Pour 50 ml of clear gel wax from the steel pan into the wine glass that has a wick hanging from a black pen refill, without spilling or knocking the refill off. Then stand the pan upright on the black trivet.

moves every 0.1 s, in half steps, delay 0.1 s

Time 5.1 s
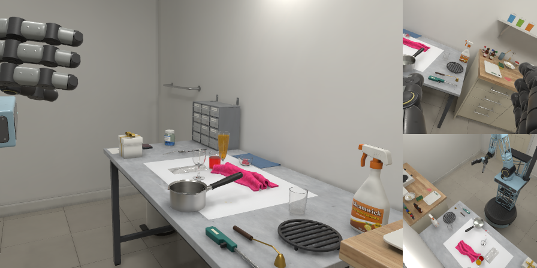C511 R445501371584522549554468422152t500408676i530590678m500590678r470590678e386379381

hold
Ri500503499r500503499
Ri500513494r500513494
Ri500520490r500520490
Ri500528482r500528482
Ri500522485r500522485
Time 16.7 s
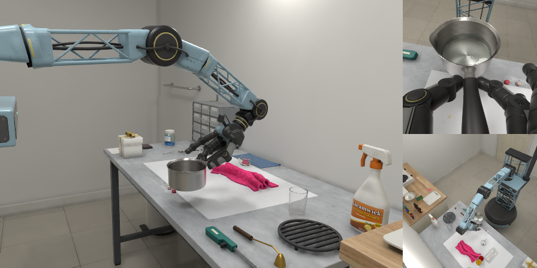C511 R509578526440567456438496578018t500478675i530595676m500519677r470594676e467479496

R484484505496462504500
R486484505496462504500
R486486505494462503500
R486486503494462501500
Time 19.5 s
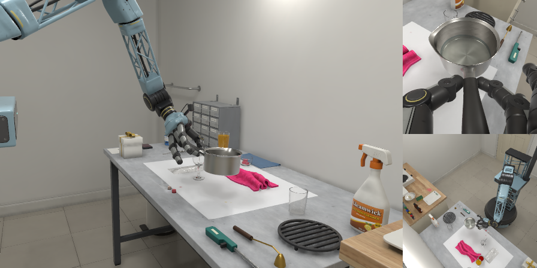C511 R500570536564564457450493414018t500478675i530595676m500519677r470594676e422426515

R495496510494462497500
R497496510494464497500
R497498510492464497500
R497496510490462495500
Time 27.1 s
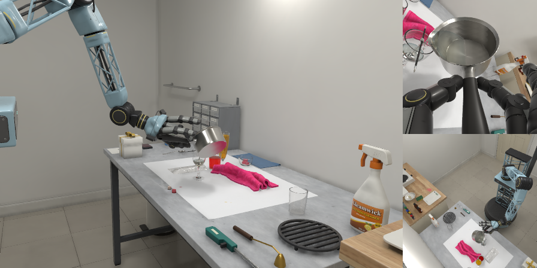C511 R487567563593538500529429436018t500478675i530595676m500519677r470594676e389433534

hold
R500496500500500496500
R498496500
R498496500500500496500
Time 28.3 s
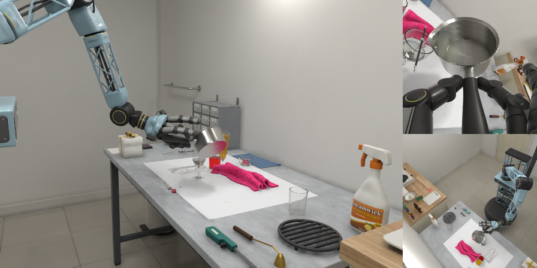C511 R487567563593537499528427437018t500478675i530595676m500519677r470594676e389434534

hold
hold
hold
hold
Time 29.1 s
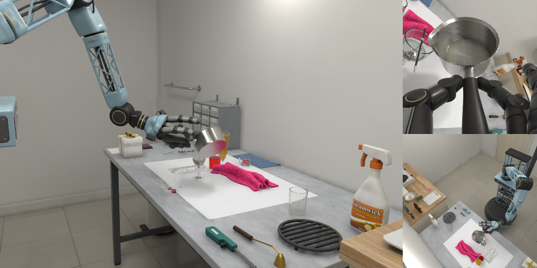C511 R487567563593536499528427438018t500478675i530595676m500519677r470594676e389434535

hold
hold
hold
hold
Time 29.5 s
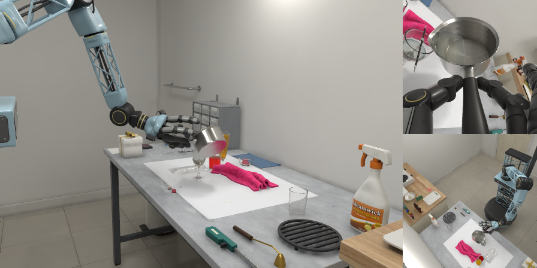C511 R487567563593536499528427438018t500478675i530595676m500519677r470594676e389434535

R500498496506500501500
R503500494510500505500
R505500492513500507500
R503500492515500507500
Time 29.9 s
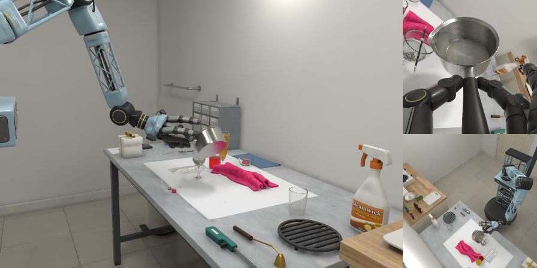C511 R488567562592539501530431435018t500478675i530595676m500519677r470594676e390432533

R502498496516500505500
R502498496512500505500
hold
hold
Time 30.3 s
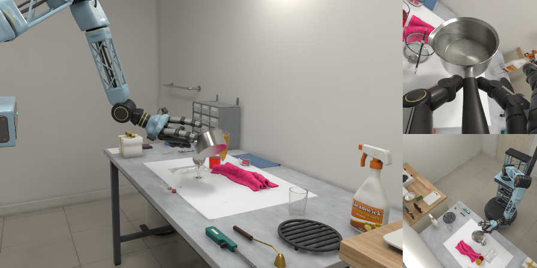C511 R488568561590544504534438429018t500478675i530595676m500519677r470594676e393429531

hold
hold
hold
hold
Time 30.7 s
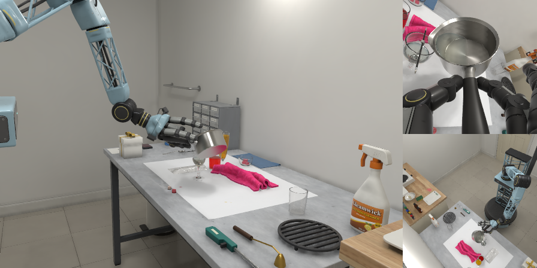C511 R488568561589545504534438429018t500478675i530595676m500519677r470594676e393429531

R500496498
hold
hold
hold
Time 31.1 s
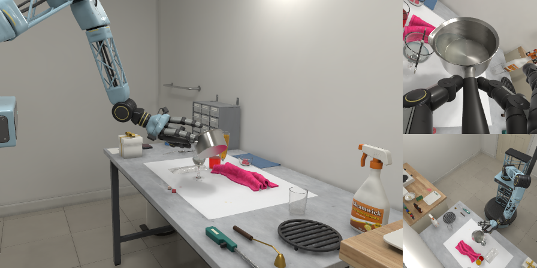C511 R488568561589545504534438429018t500478675i530595676m500519677r470594676e393429530

hold
hold
hold
hold
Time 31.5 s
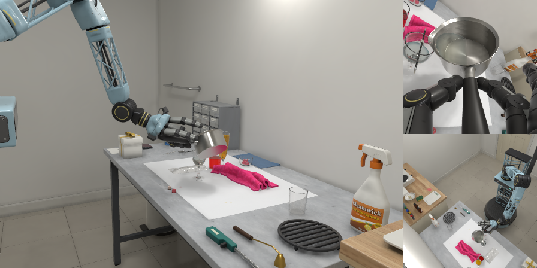C511 R488568561589545504534438429018t500478675i530595676m500519677r470594676e393429530

hold
R503496494504500498500
R509496487510500503500
R521496472515500507500
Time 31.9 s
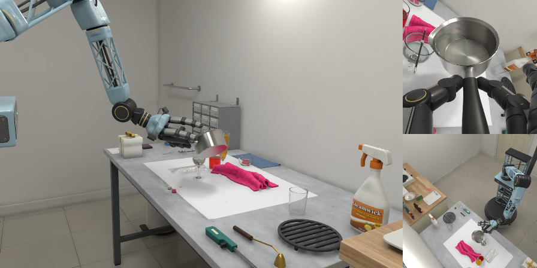C511 R489568561589545504534439429018t500478675i530595676m500519677r470594676e393429530

R530500457521500512500e554470461
R538510441527500514500
R547518430533500517500e581476449
R551524424533504517500e585486450
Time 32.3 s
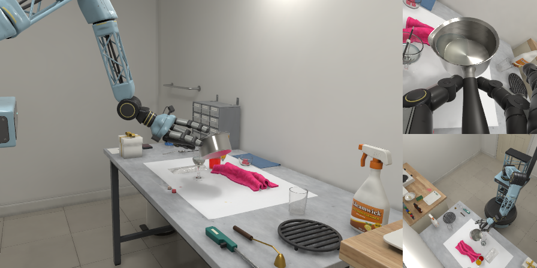C511 R496569551584553512540455420018t500478675i530595676m500519677r470594676e407423521

R551530420529508517500e578498457
R554528417525514512500e570504462
R554520413523522508500e568504460
R552508414520528506500e556502463
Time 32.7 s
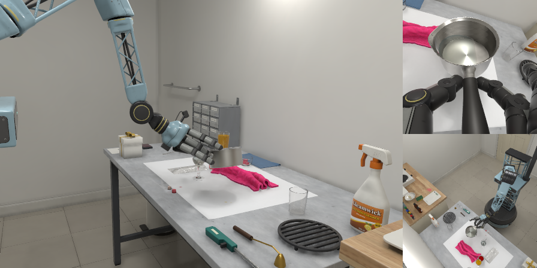C511 R505575537579559517538474411018t500478675i530595676m500519677r470594676e419423514

R549500420516532503500
R545494428514534501500
R543490430512536499500
R543490428510538499500
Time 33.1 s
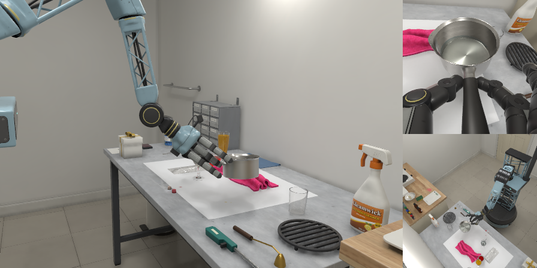C511 R517576518579561505515488402018t500478675i530595676m500519677r470594676e429423507

R545488430508538499500
R545490430508536501500
R547492428510536499500
R553500423510534499500
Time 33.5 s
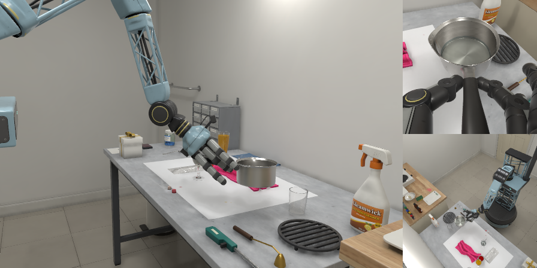C511 R527575502577563488489494401018t500478675i530595676m500519677r470594676e433423504

R562510419506530499500
R566524420504524498500
R567534424502516498500
R565542430502508498500
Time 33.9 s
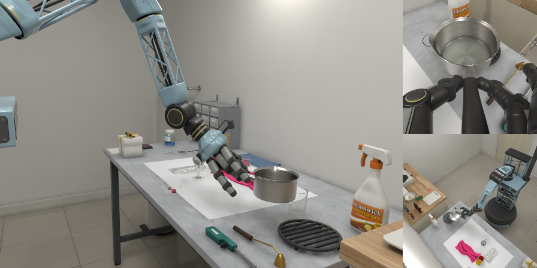C511 R540579485573564475469499405018t500478675i530595676m500519677r470594676e443430500

R560540439e564544464
R549536450e553538467
R538528461e541532474
R524518474e528524482
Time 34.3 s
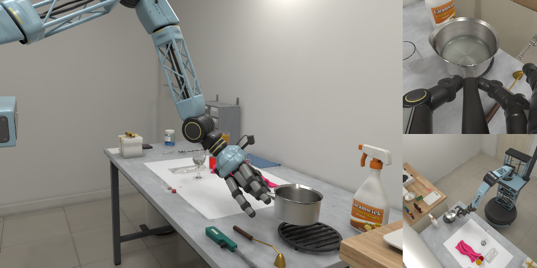C511 R551586474572565474466500406018t500478675i530595676m500519677r470594676e452436495

R515510485e517514490
R507502493e509508495
Re502504498
hold
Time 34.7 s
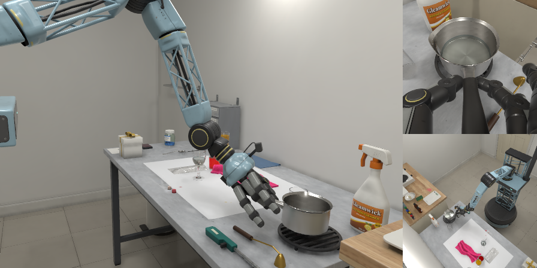C511 R555590469572565474467500406018t500478675i530595676m500519677r470594676e456440492

hold
hold
R498498500498500498500
R500498500
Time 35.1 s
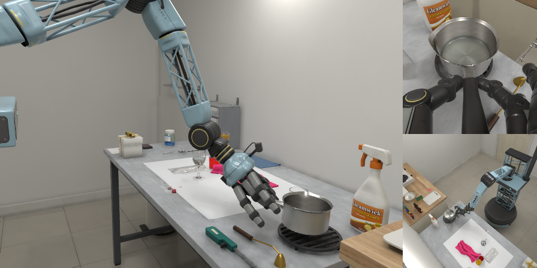C511 R555590470572564475467500406018t500478675i530595676m500519677r470594676e456440492

R504502502
R510508503
R516514505
R518514506
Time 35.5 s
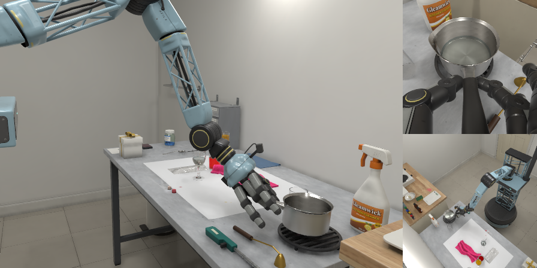C511 R556592470572565474467499406018t500478675i530595676m500519677r470594676e457442493

R512510503
R506506503
R500508500
R500510502
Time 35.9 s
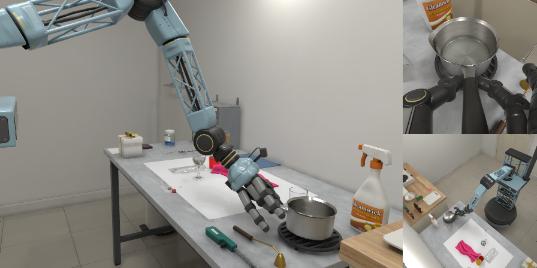C511 R559594471572565474467499406018t500478675i530595676m500519677r470594676e458445494

R500512500
R500508500
hold
hold
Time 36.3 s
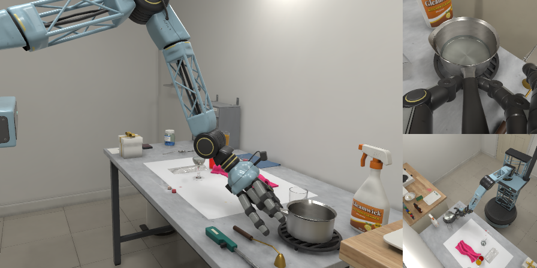C511 R559597471572564474467499406018t500478675i530595676m500519677r470594676e459447494

hold
hold
R498498500
R498498502
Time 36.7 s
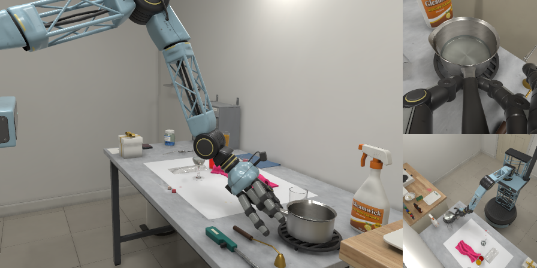C511 R559597471572564474467499406018t500478675i530595676m500519677r470594676e459447494

Rt500523490m500468485
R498498500
R498498500
hold
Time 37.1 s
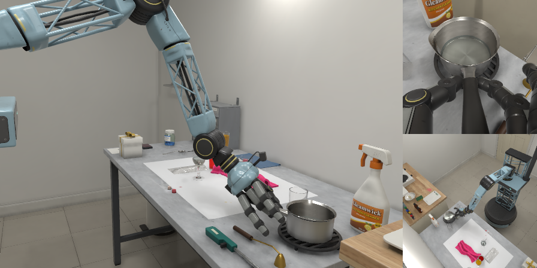C511 R559597471572564474467499406018t500478675i530595676m500519677r470594676e459448494

R500500500500500500500t500514495m500480492
R500498500t500502499m500496499
R500494500t500499500m500501500
R500492500
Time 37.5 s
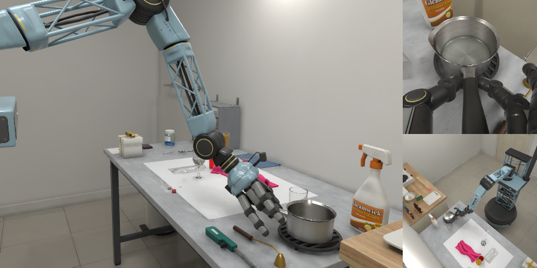C511 R559597471572564474467499406020t500477675i530595676m500520678r470594676e459447494

R498492500t500499500
R496494500m500500499
R494492501t500496500i500502499m500503500r500502499
R492484503t500491500i500514493m500509500r500514493e494484497
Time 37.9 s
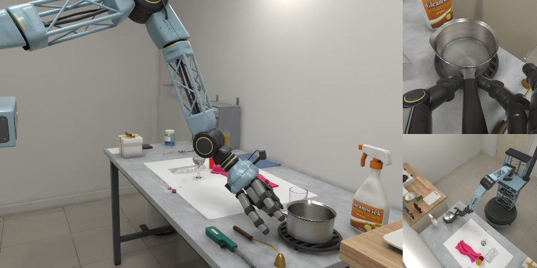C511 R558596471572564474467499406023t500475675i530595676m500522678r470594676e458446494

R488476503t500487500i500520489m500513500r500517491e490476497
R484468503t500487500i500520488m500513500r500521488e484468499
R479464506500500502500t500488500i500515489m500512500r500515490e478464502
R475456508t500488500i500510491m500512500r500512491
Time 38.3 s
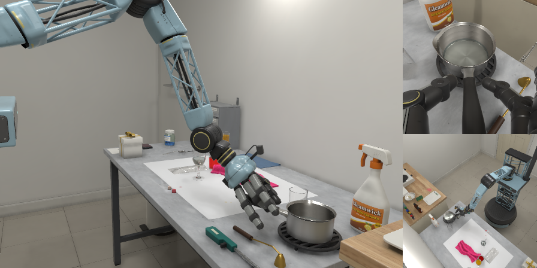C511 R555590472572564474467499406048t500463676i530615665m500535678r470614666e455440494

R469450507502500504500t500488500i500507494m500512500r500508493
R461444508502500504500t500487500m500512500r500506495
R453440510501502506500t500487500i500503498m500512500
R447438511501502508500
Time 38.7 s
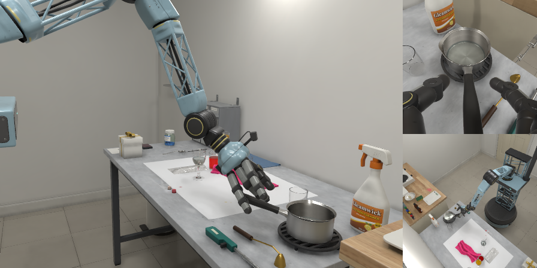C511 R548579473571566475467499406075t500450676i530624657m500548678r470624658e447427493

R445440511503500508500
R449446505503500508500
R459458504501502508500t500499500
R471472505
